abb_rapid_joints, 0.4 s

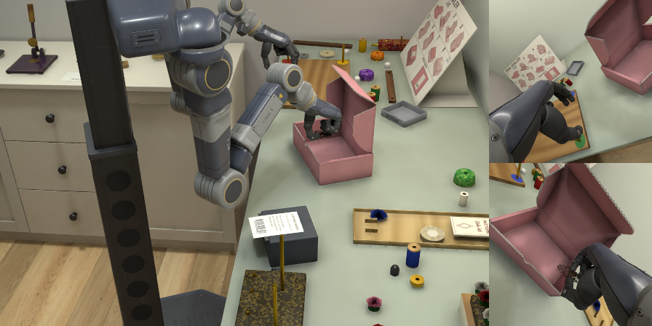R joints -26 8 -6 115 -15 -89 16, 417 -47 123, 1 -6 -100, 98 19 0, 3, tips 18 33 106, 19 57 108, 6 45 65, -10 42 58, -21 41 53. L joints 33 14 5 116 35 -99 -40, 426 316 173, 13 -4 -99, -94 30 -14, 50, tips 15 -14 124, 24 -79 125, 6 -79 126, -10 -40 66, -22 -39 60. Torso joints 650. Base. Camera -138 -1388 978, 21 82 -54, 96 -27 -4
T_ROB_R: MoveAbsJ [-26.0,8.1,-6.1,114.8,-14.5,-88.5,16.1], vmax, fine, tool0;
T_ROB_R: g_MoveTo 3.0;
T_ROB_R: Set_thumb [17.8,32.9,106.5];
T_ROB_R: Set_index [18.6,57.2,107.6];
T_ROB_R: Set_middle [6.2,44.6,65.0];
T_ROB_R: Set_ring [-10.2,42.1,58.0];
T_ROB_R: Set_little [-21.4,41.1,52.6];
T_ROB_L: MoveAbsJ [32.7,13.9,5.0,116.2,34.9,-98.9,-40.4], vmax, fine, tool0;
T_ROB_L: g_MoveTo 50.1;
T_ROB_L: Set_thumb [15.1,-14.0,124.1];
T_ROB_L: Set_index [23.8,-79.1,125.5];
T_ROB_L: Set_middle [6.0,-79.0,125.7];
T_ROB_L: Set_ring [-10.0,-40.1,65.8];
T_ROB_L: Set_little [-21.6,-39.2,59.8];
Set_torso [650.2];
Set_base [0.0,0.0,0.0];

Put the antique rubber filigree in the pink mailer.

T_ROB_R: MoveAbsJ [-30.7,14.7,-10.2,94.5,-26.3,-80.9,31.5], vmax, fine, tool0;
T_ROB_R: g_MoveTo 0.1;
T_ROB_R: Set_thumb [17.7,34.0,105.3];
T_ROB_R: Set_index [19.0,53.6,106.0];
T_ROB_R: Set_ring [-10.3,41.8,58.4];
T_ROB_R: Set_little [-20.9,41.2,52.3];
T_ROB_L: MoveAbsJ [32.8,13.8,5.0,116.4,35.0,-99.0,-40.3], vmax, fine, tool0;
T_ROB_L: g_MoveTo 49.7;
T_ROB_L: Set_index [24.0,-79.0,125.0];
T_ROB_L: Set_ring [-10.1,-39.9,65.7];
T_ROB_L: Set_little [-21.6,-39.4,59.1];
Set_base [0.0,0.1,0.0];
